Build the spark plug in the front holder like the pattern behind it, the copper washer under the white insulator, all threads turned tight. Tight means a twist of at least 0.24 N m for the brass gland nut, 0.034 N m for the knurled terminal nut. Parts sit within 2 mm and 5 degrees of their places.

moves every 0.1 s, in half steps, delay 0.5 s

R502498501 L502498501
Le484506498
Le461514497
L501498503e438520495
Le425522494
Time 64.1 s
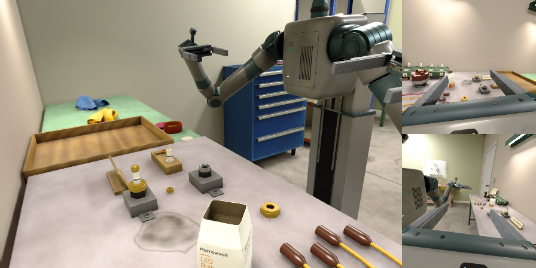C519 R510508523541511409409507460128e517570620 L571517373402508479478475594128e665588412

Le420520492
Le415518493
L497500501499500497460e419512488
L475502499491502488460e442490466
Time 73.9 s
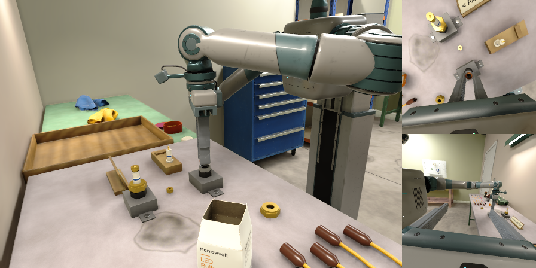C519 R510508524541510409409508460128e517570620 L498565395500600500487500599020e579509372

hold
hold
hold
hold
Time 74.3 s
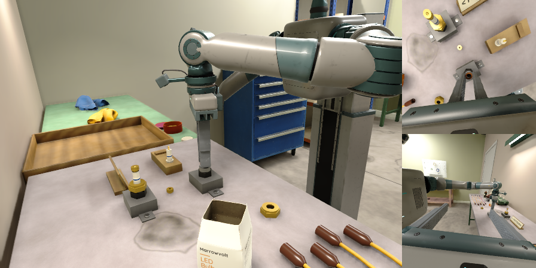C519 R510508524541510409409508460128e517570620 L498568395500600500487500599020e579510372

hold
hold
hold
L502498501
L503498499
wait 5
L502498501500500500515
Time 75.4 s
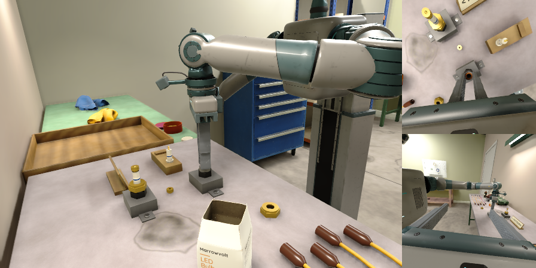C519 R510508524541510409409508460128e517570620 L498568394500600500487500599020e580511372

hold
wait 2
L498488506
L492470510499498504500
L474452525495498519500
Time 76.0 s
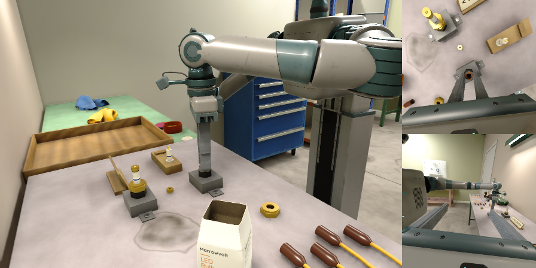C519 R510508524541510409409508460128e517570620 L498568394500600500487500599036e580511372

L452440544490496541500
L433442561487492559500
L424450570485492571500
L418464573485492576500
L418476575487492578500
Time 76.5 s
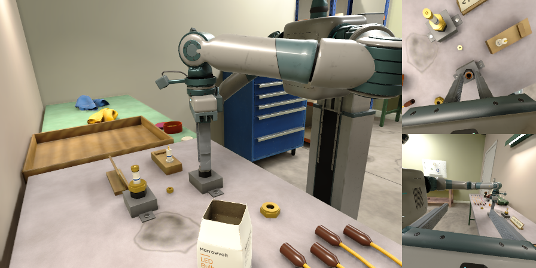C519 R510508523541510409409508460128e517570620 L498567395499600500487500599035e579510372

L420492573487494576500
L426510569489496571500
L443526558492498559500
L465534538495498543500
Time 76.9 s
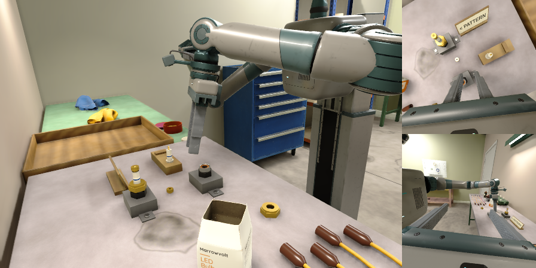C519 R510508524541510409409507460128e517570620 L489559402475597493483502599035e581509371

L482530521496498528500
hold
L499508504
hold
